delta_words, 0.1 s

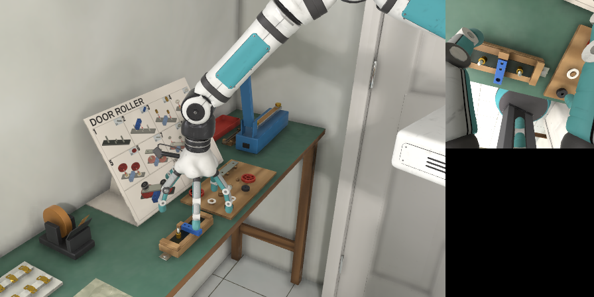R -62 588 895, -5 100 1, 93 4 37, 151, tips 0 -82 147, 113 -36 129, 49 68 147, -49 68 147, -112 -36 129. Camera 665, 0 44 90, 100 -1 0

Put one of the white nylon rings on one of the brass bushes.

R right 2 up 3 away 5 tipaway 2 ccw 10 tipleft 5 close 17t500508500i500500500m494492500r506491500l500500500
